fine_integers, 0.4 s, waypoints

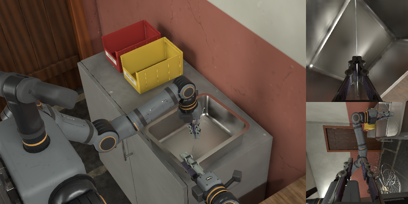R 418 -125 310, 5 99 -9, 0 -9 -100, 24. L 631 135 69, 12 -13 -99, 68 -72 17, 0. Camera -61 -872 1382, 34 65 -68, 85 -52 -8
41791,-12487,31035,-16584,421,-384,2400,63142,13515,6897,27673,11004,909,41

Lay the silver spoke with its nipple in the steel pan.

41824,-12481,31017,-16593,418,-390,2400,63214,13538,3304,27653,10999,970,19
